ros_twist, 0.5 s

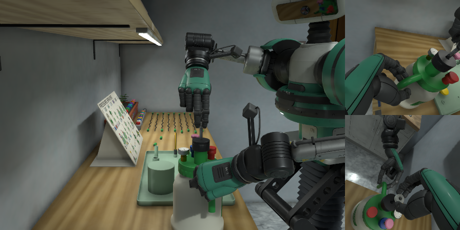R 417 121 303, -1 0 -100, 30 95 0, 14, tips 15 33 124, 23 61 125, 6 62 126, -10 42 56, -22 42 51. L 411 202 180, -22 -78 -58, -98 15 16, 21, tips 15 -29 124, 24 -64 126, 6 -65 125, -10 -41 66, -21 -39 59. Base. Camera 622 859 474, -17 -96 -20, -98 17 1

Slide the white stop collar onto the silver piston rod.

right_twist: {linear: {x: -0.001, y: -0.002, z: -0.039}, angular: {x: 0.00, y: 0.00, z: 0.00}}
right_gripper: {position: 0.000}
right_thumb: {thumb_x: -0.001, thumb_y: -0.002, thumb_z: 0.002}
right_index: {index_x: 0.000, index_y: -0.002, index_z: -0.001}
right_middle: {middle_x: 0.000, middle_y: -0.002, middle_z: -0.002}
right_ring: {ring_x: 0.000, ring_y: 0.000, ring_z: 0.000}
right_little: {little_x: 0.000, little_y: 0.000, little_z: 0.000}
left_twist: {linear: {x: 0.000, y: 0.000, z: 0.000}, angular: {x: 0.00, y: 0.00, z: 0.00}}
left_gripper: {position: 0.021}
left_thumb: {thumb_x: 0.000, thumb_y: 0.000, thumb_z: 0.000}
left_index: {index_x: 0.000, index_y: 0.000, index_z: 0.000}
left_middle: {middle_x: 0.000, middle_y: 0.000, middle_z: 0.000}
left_ring: {ring_x: 0.000, ring_y: 0.000, ring_z: 0.000}
left_little: {little_x: 0.000, little_y: 0.000, little_z: 0.000}
cmd_vel: {linear: {x: 0.000, y: 0.000}, angular: {z: 0.000}}
